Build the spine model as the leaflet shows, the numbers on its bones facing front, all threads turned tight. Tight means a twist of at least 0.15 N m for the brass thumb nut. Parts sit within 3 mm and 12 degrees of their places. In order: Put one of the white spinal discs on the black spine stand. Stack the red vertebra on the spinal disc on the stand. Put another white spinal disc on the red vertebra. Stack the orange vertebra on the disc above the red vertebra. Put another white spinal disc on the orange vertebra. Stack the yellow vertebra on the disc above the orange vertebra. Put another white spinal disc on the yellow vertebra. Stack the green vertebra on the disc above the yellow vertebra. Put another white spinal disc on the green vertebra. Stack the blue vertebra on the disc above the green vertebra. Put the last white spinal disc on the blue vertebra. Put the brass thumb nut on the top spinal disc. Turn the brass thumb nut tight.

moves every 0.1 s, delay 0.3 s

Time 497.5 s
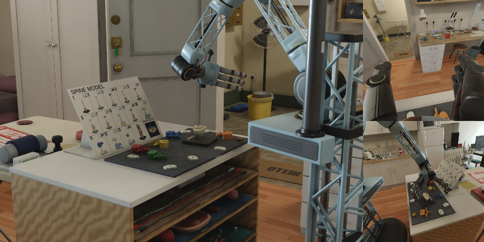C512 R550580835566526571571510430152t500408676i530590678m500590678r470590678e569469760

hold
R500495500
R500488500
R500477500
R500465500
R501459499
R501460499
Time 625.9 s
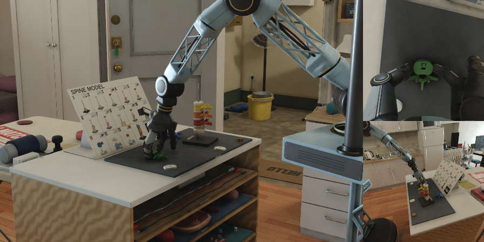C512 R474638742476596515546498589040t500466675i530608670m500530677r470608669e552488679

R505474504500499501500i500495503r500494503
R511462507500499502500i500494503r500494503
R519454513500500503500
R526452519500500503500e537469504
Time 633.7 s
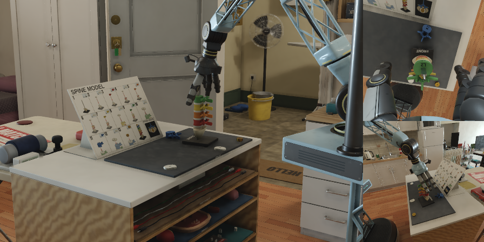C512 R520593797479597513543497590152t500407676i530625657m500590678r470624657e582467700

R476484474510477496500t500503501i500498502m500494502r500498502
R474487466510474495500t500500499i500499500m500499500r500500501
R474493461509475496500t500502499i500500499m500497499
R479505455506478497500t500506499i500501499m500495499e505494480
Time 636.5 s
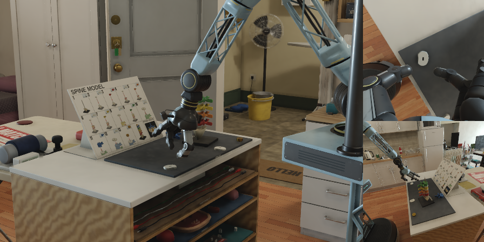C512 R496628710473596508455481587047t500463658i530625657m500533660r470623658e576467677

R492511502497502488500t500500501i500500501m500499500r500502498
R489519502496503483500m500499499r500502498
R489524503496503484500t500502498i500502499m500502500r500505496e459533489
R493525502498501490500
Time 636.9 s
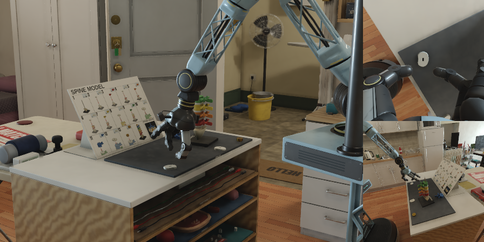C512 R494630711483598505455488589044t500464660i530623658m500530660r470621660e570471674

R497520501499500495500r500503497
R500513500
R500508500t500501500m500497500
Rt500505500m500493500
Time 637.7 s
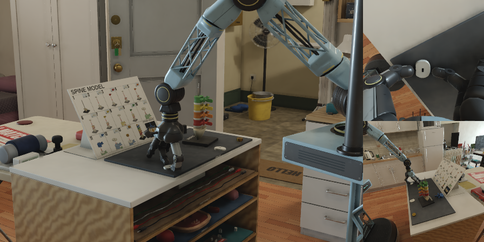C512 R491643711500600501456499590035t500469658i530625657m500526660r470625657e555484672

Rt500500499i500499501m500496499r500498502
Ri500496503m500496498r500493506
Rt500503499i500495505m500494498
Ri500495504r500493506
Rt500503499i500493505r500493505
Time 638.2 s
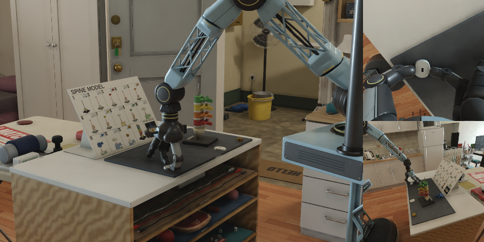C512 R491642711500600501456499590028t500471657i530622659m500522659r470621660e555484672

Ri500494505
Ri500493505
R500498500t500503499r500497502
R500493501i500498501
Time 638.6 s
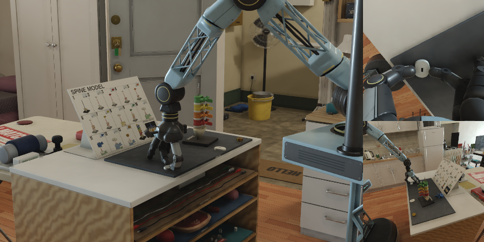C512 R491642711500600501456499590027t500471658i530616664m500522659r470614666e555484672

R502481506501499502500t500504499i500498501m500495499r500497502
R505467513502498506500t500505499i500497502m500494498r500496502
R510458523504496509500t500505498i500495503m500493497r500495503
R513455533505494510500t500506498i500493504m500491496r500494504
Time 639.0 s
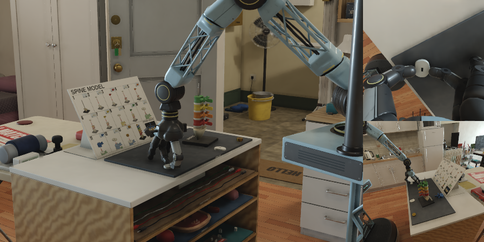C512 R491639712499600502456498590027t500471658i530612667m500522660r470611667e558481672

R515456540506493510500i500493504m500490496r500494504
R516457544507492509500t500507497i500493504r500493504
R516458545507491507500i500493504m500489495r500494503
R516458546506490504500i500493503r500494503
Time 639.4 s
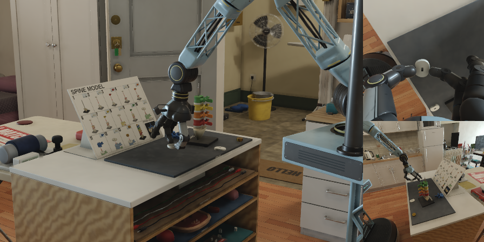C512 R496620726483598508450484585027t500472658i530605671m500522660r470605671e575468678

R516459548506490502500i500495503r500495502
R516459549505490501500
R516460549504490499500i500498501r500497501
R517462550504490497500
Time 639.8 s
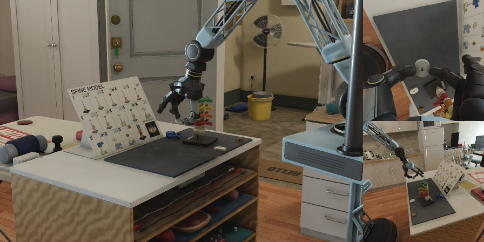C512 R504599749474595514438472573027t500472658i530597675m500522660r470597675e591459685

R517464551503490495500
R517467552502490493500e502502514
R518470553500490492500e494506518
R517474553497490490500
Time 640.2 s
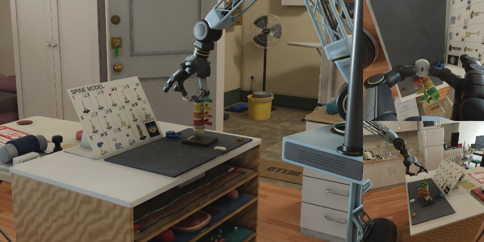C512 R511582771476596515426472561027t500472658i530595676m500522660r470595676e600457691

R516482553495490489500
R514492552494490488500
R510500542494492489500
R506505529496495491500
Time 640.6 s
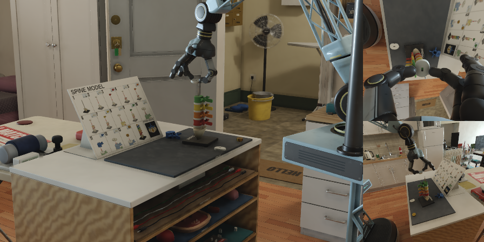C512 R518573791487599508415484550027t500472658i530595676m500522660r470595676e595461702

R503506515498497495500
R501503505499499498500
R500500501
hold
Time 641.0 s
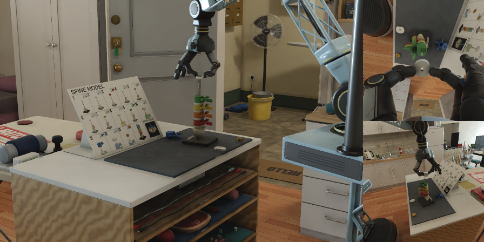C512 R521574805499600501410499543027t500472658i530595676m500522660r470595676e587470714

hold
R499501495501500502500
R497501490502501504500
R496501485503502505500
R495504483503502506500
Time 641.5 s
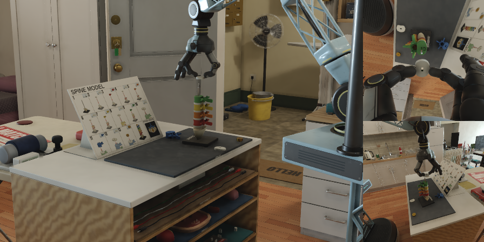C512 R521574805499600501410499543027t500472658i530595676m500522660r470595676e587469714

R497506487502501505500
R499506493501501503500
R499504497
hold
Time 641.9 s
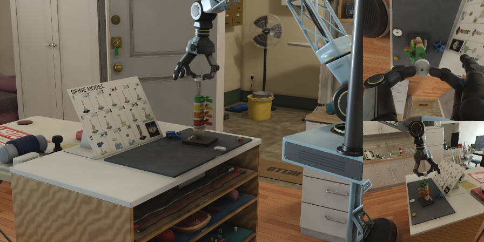C512 R519576798491600505411490545027t500472658i530595676m500522660r470595676e591465709

hold
hold
hold
R501501500
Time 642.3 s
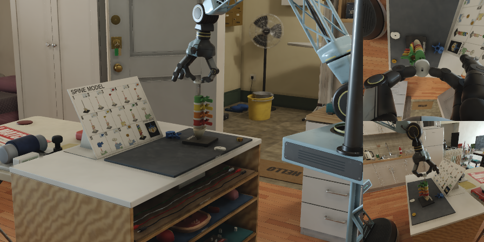C512 R519577797490599505412488545027t500472658i530595676m500522660r470595676e591465708

R501502501
R500502501
R500503500
R500504500
R500505500
